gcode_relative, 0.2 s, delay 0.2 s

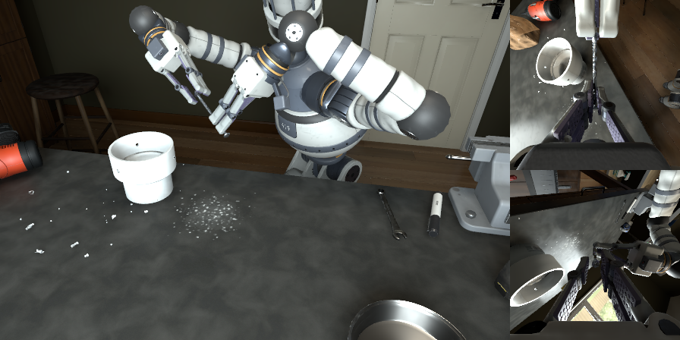R 436 115 180, -10 86 -50, -65 32 69, 20. L 419 205 141, 47 -40 -78, -88 -32 -37, 5. Camera 738 812 460, -46 -70 -54, -84 55 0

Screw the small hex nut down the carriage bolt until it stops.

T1 G91 G1 X0.0 Y0.0 Z0.0 A0.1 B-22.1 C12.6 S20.3
T2 G91 G1 X0.0 Y0.0 Z0.0 A0.0 B0.0 C0.0 S0.0
